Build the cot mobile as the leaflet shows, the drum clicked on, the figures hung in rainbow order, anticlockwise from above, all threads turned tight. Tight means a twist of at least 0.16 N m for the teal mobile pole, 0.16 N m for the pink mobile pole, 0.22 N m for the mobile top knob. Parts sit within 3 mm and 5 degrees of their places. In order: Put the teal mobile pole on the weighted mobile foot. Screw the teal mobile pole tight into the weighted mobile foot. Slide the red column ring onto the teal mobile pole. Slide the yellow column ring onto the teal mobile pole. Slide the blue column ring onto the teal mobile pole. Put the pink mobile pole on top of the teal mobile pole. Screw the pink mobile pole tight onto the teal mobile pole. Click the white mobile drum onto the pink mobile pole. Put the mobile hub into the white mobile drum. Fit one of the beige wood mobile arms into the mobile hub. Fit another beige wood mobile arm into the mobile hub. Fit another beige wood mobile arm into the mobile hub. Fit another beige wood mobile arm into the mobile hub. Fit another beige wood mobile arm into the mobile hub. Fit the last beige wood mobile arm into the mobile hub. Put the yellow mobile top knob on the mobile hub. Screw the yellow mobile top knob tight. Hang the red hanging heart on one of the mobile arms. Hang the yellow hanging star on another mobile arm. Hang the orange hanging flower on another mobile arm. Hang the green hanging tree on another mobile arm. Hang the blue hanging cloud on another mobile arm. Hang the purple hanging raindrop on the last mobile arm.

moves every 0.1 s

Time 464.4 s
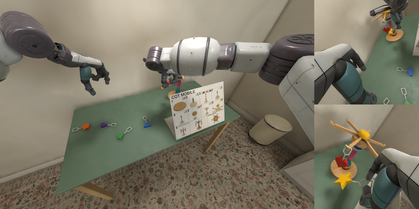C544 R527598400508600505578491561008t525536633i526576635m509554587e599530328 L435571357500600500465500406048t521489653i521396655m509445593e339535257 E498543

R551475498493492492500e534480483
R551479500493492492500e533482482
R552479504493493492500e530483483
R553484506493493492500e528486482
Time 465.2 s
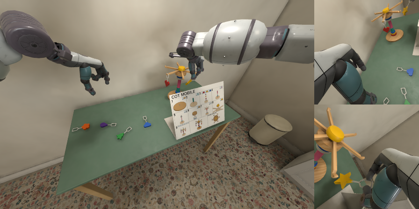C544 R570586406531594488561490579008t525536633i526576635m509554587e621518315 L435571357500600500465500406048t521489653i521396655m509445593e339535257 E498543

R546504531491491491500e502498498
R541510535491490490500e495504504
R534516539491490490500e488515511
R527517540492491491500e483515514
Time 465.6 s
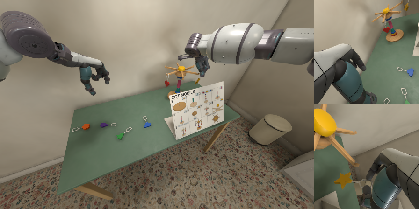C544 R587589420545587481549494587008t525536633i526576635m509554587e619520316 L435571357500600500465500406048t521489653i521395655m509445593e339535257 E498543

R517519532493492493500
R509512523496494496500
R502506511499497498500
hold
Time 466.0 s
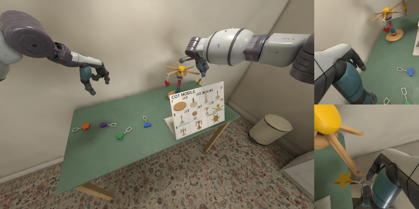C544 R591593428551583478543497590008t525536633i526576635m509554587e613524320 L435571357500600500465500406048t521489653i521395655m509445593e340535257 E498543

hold
R500500500501499500500
hold
hold
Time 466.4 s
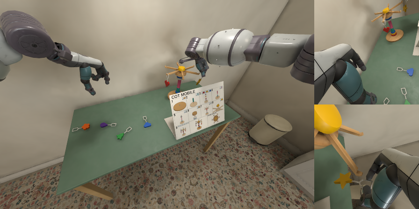C544 R591593428551584479542497591008t525536633i526576635m509554587e613524320 L435571357500600500465500406048t521489653i521396655m509445593e339535257 E498543

R495501502497500496500
R491502505494500491500
R484503509492500486500
R482504511491500484500
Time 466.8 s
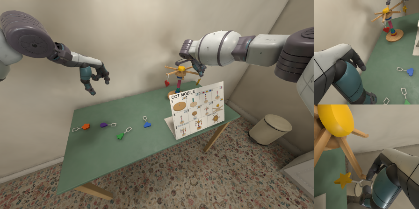C544 R588594430561574473542498591008t525536633i526576635m509554587e605525325 L435571357500600500465500406048t521489653i521396655m509445593e339535257 E498543

R481503511492500488500
R484501508495500493500
R487501506e479502507
R490504504e485501505
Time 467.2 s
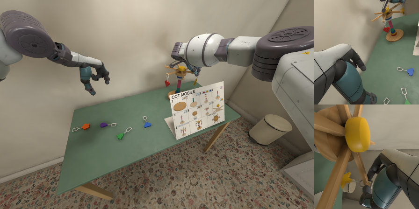C544 R582594433567567468542500591008t525536633i526576635m509554587e591527330 L435571357500600500465500406048t521489653i521395655m509445593e340535257 E498543

R492506503501499499500
R495508502
R497508501
R499505501
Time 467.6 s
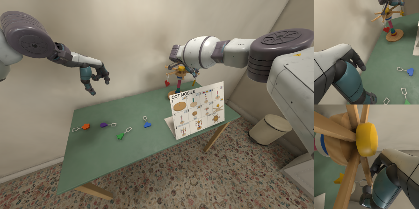C544 R580597434568566469542499591008t525536633i526576635m509554587e588528331 L435571357500600500465500406048t521489653i521395655m509445593e340535257 E498543

hold
hold
hold
hold
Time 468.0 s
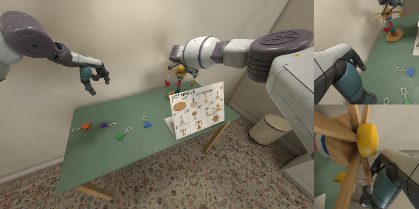C544 R580597434568566469542499591008t525536633i526576635m509554587e588529331 L435571357500600500465500406048t521489653i521396655m509445593e340535257 E498543

hold
hold
hold
hold
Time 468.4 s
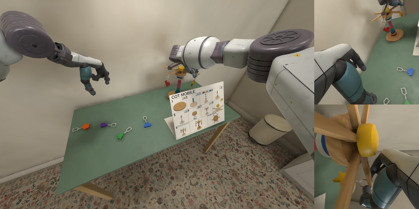C544 R580597434568566469542499591008t525536633i526576635m509554587e588529331 L435571357500600500465500406048t521489653i521396655m509445593e340535257 E498543

hold
hold
hold
hold
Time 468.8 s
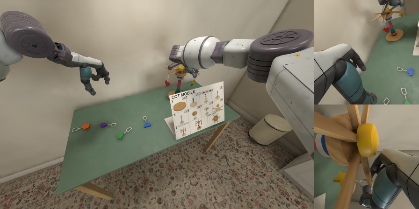C544 R580597434568566469542499591008t525536633i526576635m509554587e588529331 L435571357500600500465500406048t521489653i521396655m509445593e339535257 E498543

hold
hold
hold
hold
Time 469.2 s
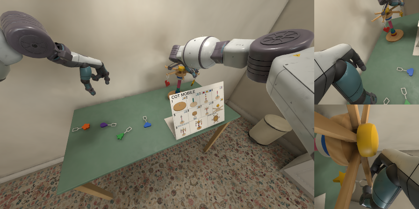C544 R580597434568566469542499591008t525536633i526576635m509554587e588529331 L435571357500600500465500406048t521489653i521396655m509445593e339535257 E498543

hold
hold
hold
hold
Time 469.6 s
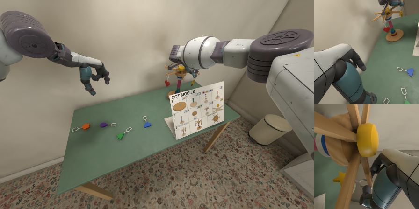C544 R580597434568566469542499591008t525536633i526576635m509554587e588529331 L435571357500600500465500406048t521489653i521395655m509445593e340535257 E498543

hold
hold
hold
hold
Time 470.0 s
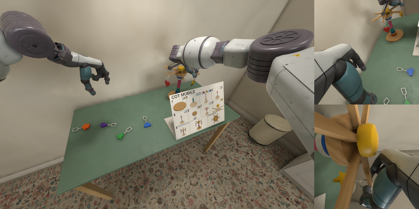C544 R580597434568566469542499591008t525536633i526576635m509554587e588529331 L435571357500600500465500406048t521489653i521396655m509445593e340535257 E498543

hold
hold
hold
hold
hold
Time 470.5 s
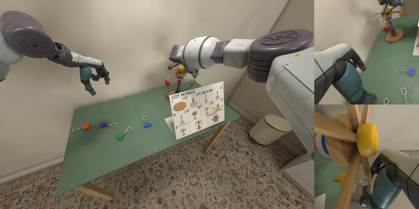C544 R580597434568566469542499591008t525536633i526576635m509554587e588529331 L435571357500600500465500406048t521489653i521396655m509445593e340535257 E498543

hold
hold
hold
hold
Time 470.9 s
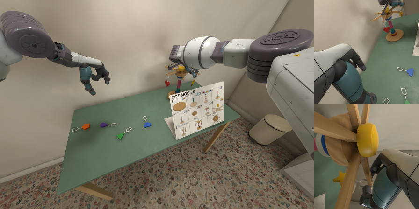C544 R580597434568566469542499591008t525536633i526576635m509554587e588529331 L435571357500600500465500406048t521489653i521396655m509445593e340535257 E498543

hold
hold
hold
hold
hold
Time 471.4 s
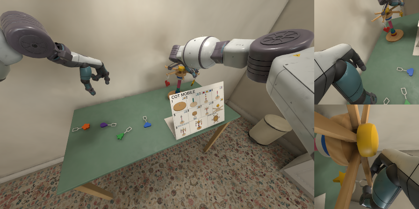C544 R580597434568566469542499591008t525536633i526576635m509554587e588529331 L435571357500600500465500406048t521489653i521396655m509445593e340535257 E498543

hold
hold
hold
hold
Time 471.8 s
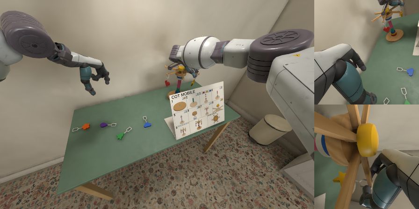C544 R580597434568566469542499591008t525536633i526576635m509554587e588529331 L435571357500600500465500406048t521489653i521396655m509445593e340535257 E498543

hold
hold
hold
hold
hold
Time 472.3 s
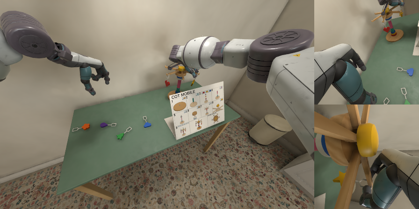C544 R580597434568566469542499591008t525536633i526576635m509554587e588529331 L435571357500600500465500406048t521489653i521396655m509445593e340535257 E498543

hold
hold
hold
hold
hold
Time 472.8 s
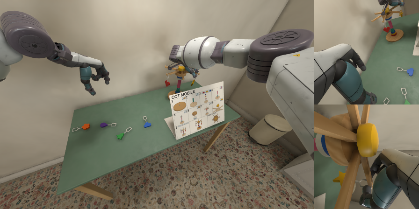C544 R580597434568566469542499591008t525536633i526576635m509554587e588529331 L435571357500600500465500406048t521489653i521395655m509445593e340535257 E498543

hold
hold
hold
hold
hold
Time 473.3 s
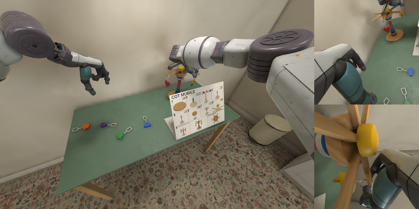C544 R580597434568566469542499591008t525536633i526576635m509554587e588529331 L435571357500600500465500406048t521489653i521395655m509445593e340535257 E498543

hold
hold
hold
hold
hold
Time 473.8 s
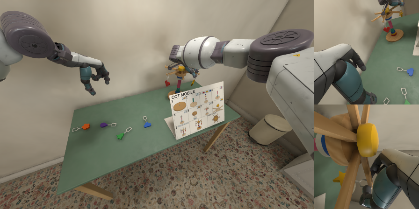C544 R580597434568566469542499591008t525536633i526576635m509554587e588529331 L435571357500600500465500406048t521489653i521396655m509445593e340535257 E498543

hold
hold
hold
hold
hold
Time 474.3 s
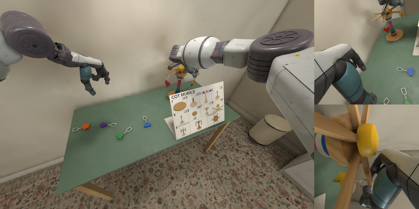C544 R580597434568566469542499591008t525536633i526576635m509554587e588529331 L435571357500600500465500406048t521489653i521396655m509445593e340535257 E498543

hold
hold
hold
hold
hold
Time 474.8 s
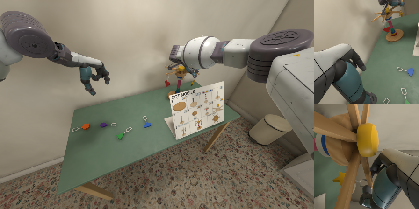C544 R580597434568566469542499591008t525536633i526576635m509554587e588529331 L435571357500600500465500406048t521489653i521396655m509445593e340535257 E498543

hold
hold
hold
hold
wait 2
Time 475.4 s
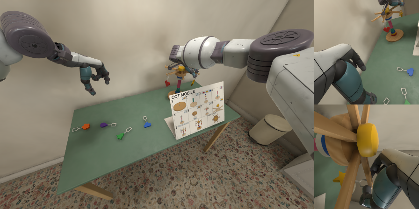C544 R580597434568566469542499591008t525536633i526576635m509554587e588529331 L435571357500600500465500406048t521489653i521395655m509445593e340535257 E498543

hold
hold
hold
hold
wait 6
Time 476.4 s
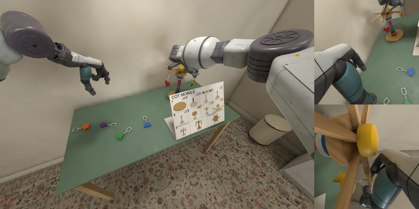C544 R580597434568566469542499591008t525536633i526576635m509554587e588529331 L435571357500600500465500406048t521489653i521396655m509445593e340535257 E498543

hold
hold
hold
hold
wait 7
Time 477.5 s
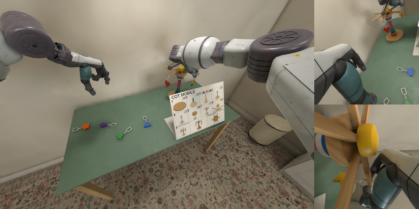C544 R580597434568566469542499591008t525536633i526576635m509554587e588529331 L435571357500600500465500406048t521489653i521396655m509445593e340535257 E498543

hold
hold
hold
hold
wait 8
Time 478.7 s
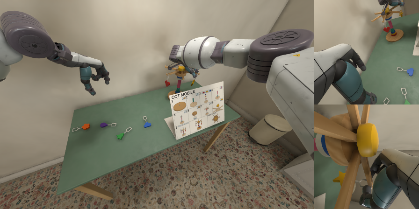C544 R580597434568566469542499591008t525536633i526576635m509554587e588529331 L435571357500600500465500406048t521489653i521396655m509445593e340535257 E498543

hold
hold
hold
hold
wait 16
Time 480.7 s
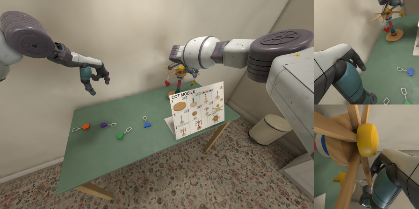C544 R580597434568566469542499591008t525536633i526576635m509554587e588529331 L435571357500600500465500406048t521489653i521395655m509445593e340535257 E498543

hold
hold
hold
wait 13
R498501495t500502500i501496499
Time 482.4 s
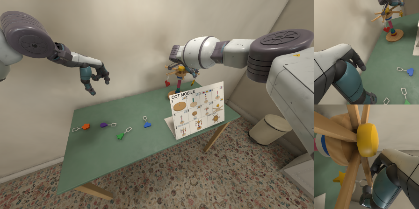C544 R580597434568566469542499591008t525536633i526576635m509554587e588529331 L435571357500600500465500406048t521489653i521396655m509445593e340535257 E498543

R496501491t500504499i501494497m500500498
R497500492t501506498i502492496m500500496
Ri501493497
R502500502m500500496
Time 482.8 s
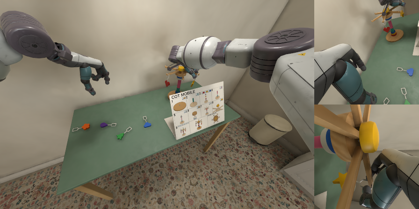C544 R579597432568566470541499591008t525536633i527575635m509554583e590528331 L435571357500600500465500406048t521489653i521395655m509445593e339535257 E498543

R502501505499501500500t501505499i501495498m500500498
R502501504t500502499i501498499m500500501
R502500501t499500500i500501500
Rt500499500
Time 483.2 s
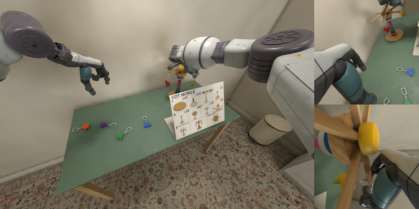C544 R580597433568566468542500591009t524536633i527576635m509554583e588529331 L435571357500600500465500406048t521489653i521396655m509445593e340535257 E498543

Ri500502500
Rt500498500
Rt500496500i499506500m500500504
R499495500t500496500i499507500m500500507
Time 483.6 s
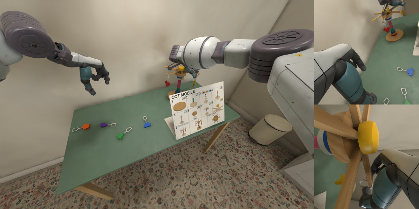C544 R580597433568566468542500591014t524533633i526580635m509554586e589529331 L435571357500600500465500406048t521489653i521395655m509445593e340535257 E498543

R499489500t500498500m500500507
R500479498500499501500m500500505
R500472494500498502500t500501500e513480493
R501469482501496507500m500500502e531474486 Le500500500
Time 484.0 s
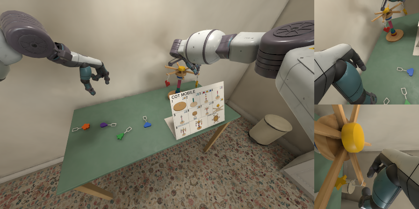C544 R579588431567567470540500592017t524532633i526584635m509554592e591524329 L435571357500600500465500406048t521489653i521395655m509445593e340535257 E498543

R500472469501493511500e551474476
R502475455501489516500e572478463
R503481445501486520500e579485455
R504484440501483522500e584494445
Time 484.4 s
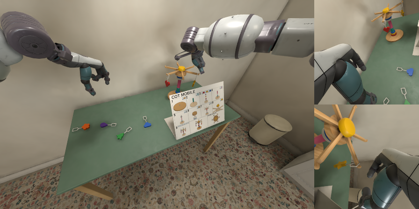C544 R579580413555582482523505597017t524532633i526584635m509554593e617515317 L435571357500600500465500406048t521489653i521396655m509445593e339535257 E498543

R503485439500481522500e579503441
R503488439500480522500e573510437
R503490439499479522500e567514433
R504490439499478522500e561518429
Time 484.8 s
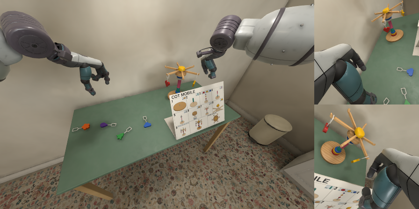C544 R579576389532595496492507599017t524532633i526584635m509554593e646518292 L435571357500600500465500406048t521489653i521396655m509445593e339535257 E498543

R504490440499478522500e554523428
R505492442498479521500e545526431
R505491448498480520500e535521436
R503494461498485515500
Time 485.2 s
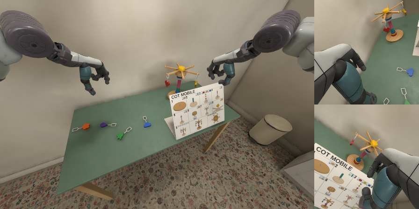C544 R579572367507600501463501593017t524532633i526584635m509554593e665526265 L435571357500600500465500406048t521489653i521395655m509445593e339535257 E498543

R501496476499490510500
R500499489498495505500
hold
R500501501499500501500
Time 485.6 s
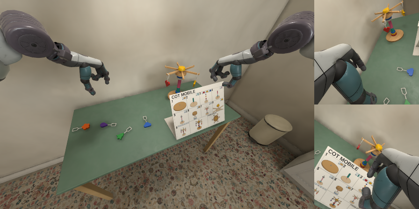C544 R579571363500600500457500590017t524532633i526584635m509554593e669529256 L435571357500600500465500406048t521489653i521396655m509445593e340535257 E498543

hold
hold
hold
B501498501
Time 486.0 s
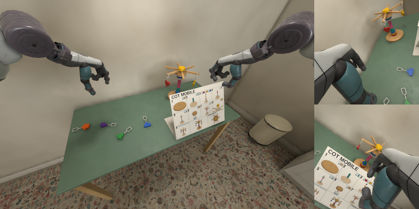C544 R579571363500600500457500590017t524532633i526584635m509554593e668529256 L435571357500600500465500406048t521489653i521396655m509445593e339535257 E498543

R500500500 B502494503
B504488506
B506482508
B508477511
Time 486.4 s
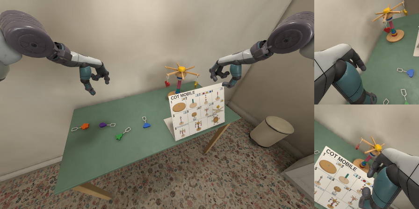C544 R579571363500600500457500590017t524532633i526584635m509554593e668529256 L435571357500600500465500406048t521489653i521396655m509445593e339535258 E498543

B509472513
B510469515
B511466516
B512464517
